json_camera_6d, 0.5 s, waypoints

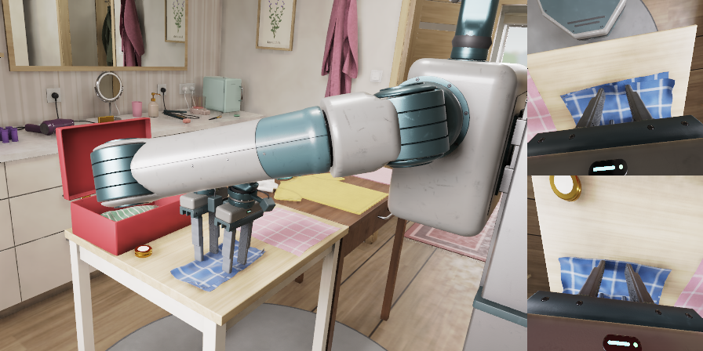R -148 199 1070, -1 97 26, 59 -20 78, 44. L -72 218 1025, -12 93 34, -60 20 -78, 46. Base. Camera 534, 7 -95 -30
{"right": {"position": [-0.148, 0.199, 1.070], "rotation": [-0.806, -0.157, 0.571, 0.592, -0.202, 0.780], "gripper": 0.044}, "left": {"position": [-0.072, 0.218, 1.025], "rotation": [0.793, 0.295, -0.533, -0.597, 0.205, -0.776], "gripper": 0.046}, "base": [0.000, 0.000, 0.000]}

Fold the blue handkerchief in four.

{"right": {"position": [-0.148, 0.204, 1.071], "rotation": [-0.806, -0.158, 0.571, 0.592, -0.201, 0.781], "gripper": 0.044}, "left": {"position": [-0.073, 0.222, 1.027], "rotation": [0.793, 0.297, -0.533, -0.597, 0.205, -0.775], "gripper": 0.046}, "base": [0.000, 0.000, 0.000]}
